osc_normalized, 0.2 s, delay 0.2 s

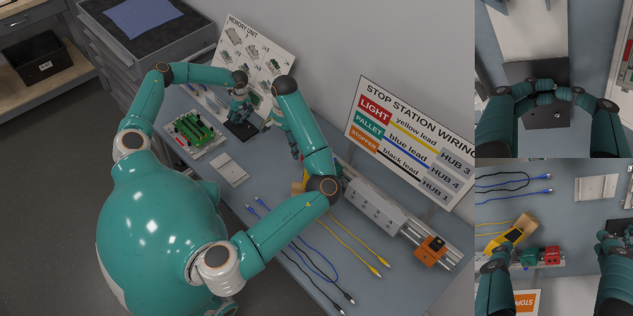R 439 18 260, 0 0 -100, 0 100 0, 126, tips 0 -75 146, 12 74 147, -12 74 147. L 527 353 15, 0 0 -100, 99 -10 0, 1, tips 0 10 129, 12 -8 130, -12 -7 130. Base. Camera -109 -533 1206, 34 50 -80, 79 -61 -4

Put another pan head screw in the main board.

[0.000, 0.000, 0.000, 0.000, 0.000, 0.000, -1.00, 0.000, 0.000, 0.000, 0.000, 0.000, 0.000, 0.000, 0.000, 0.000, 0.000, 0.000, 0.022, 0.000, 0.000, 0.000, 0.99, 0.000, 0.000, 0.000, 0.000, 0.006, -0.001, 0.000, 0.000, 0.000, 0.000, 0.000, 0.000]
